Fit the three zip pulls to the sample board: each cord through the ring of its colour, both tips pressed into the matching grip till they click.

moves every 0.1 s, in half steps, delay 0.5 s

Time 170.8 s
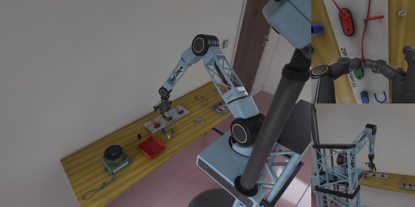C536 R506754545490599504456491590004t500485658i530597675m500512661r470597675e567592502

R500492493477496539500e625578543
R500492488475496542500e629594541
R499490487471498547500e633614536
R500492488470498550500e624628529
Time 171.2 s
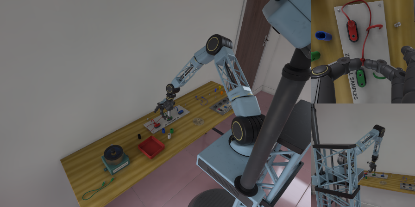C536 R506753543468594490456494590004t500485658i530595676m500512661r470595676e590598512

R498494489470496550500e602632522
R498500489474498545500e572618515
R498508494482500531500
R500510496489500517500
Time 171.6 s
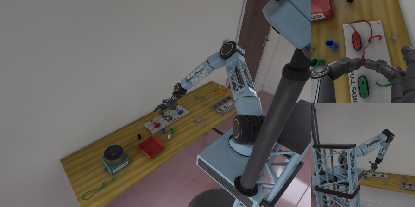C536 R505751540444579474455498589004t500485658i530595676m500512661r470595676e614612521

R500508496t500513492i500499500m500480487
R499504498499500503500t500510494i500497501m500485491r500498501
Rt500507496m500489494
Ri500499500r500499500
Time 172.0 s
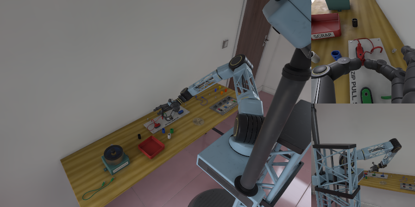C536 R504749538424552460454500589004t500485658i530595676m500512661r470595676e634636525

R497500499
R491500494i500501500r500501500
R482500488501500502500
R471502481
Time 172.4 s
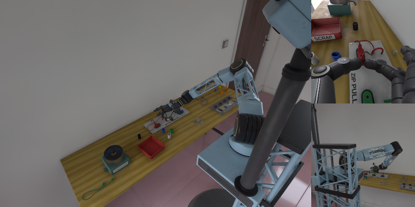C536 R504751537422547459453500588004t500485658i530594677m500512661r470594677e638644526

R467504478499500503500
R473506480499500503500
R482508488
R491510494
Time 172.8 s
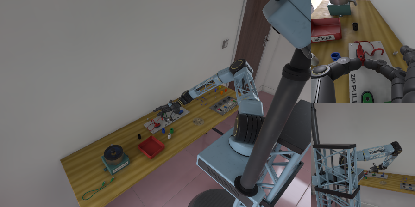C536 R503751536422547459453500588004t500484658i530594676m500512661r470594677e637644526

R496510498
hold
hold
hold
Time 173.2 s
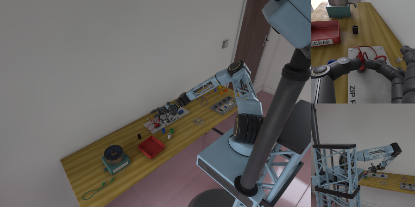C536 R497752532421545459453499588004t500484658i530594677m500512661r470594677e635647527

R501500497
R501502497
hold
R499502498
R499502498
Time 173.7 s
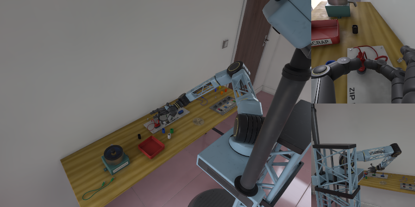C536 R496753532421545459453499588004t500484658i530594677m500512661r470594677e634649527

hold
hold
hold
R501502502
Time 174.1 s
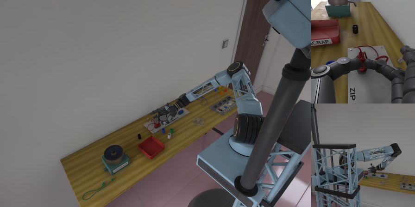C536 R496754532421545459453499588004t500484658i530594677m500512661r470594677e634649527

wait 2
R502502499
hold
R500502500
R500502500
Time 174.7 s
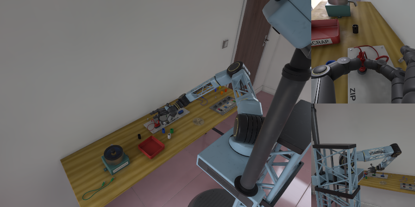C536 R496754532421545459453499588004t500484658i530594677m500512661r470594677e634649528

R500504500
R500504500
Rt500508495i500501500
R499504498t500509495m500487493r500501499
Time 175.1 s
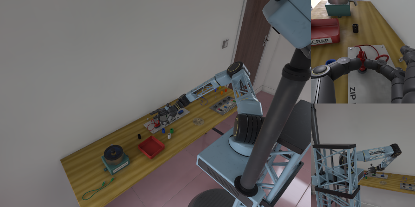C536 R497755532421545459453499588004t500484658i530594677m500512661r470594677e634650528

R500506500t500510494m500485491
Rt500512493m500483490
Rt500513492m500481488
R499502498t500514491m500479487
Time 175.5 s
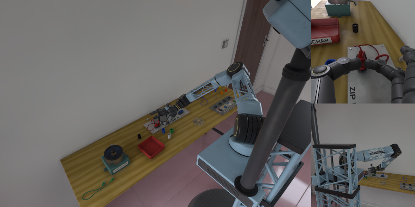C536 R497755532421545459453499588004t500484658i530594677m500512661r470594677e634650528

hold
hold
R499502498501500497500
R499502498502500496500
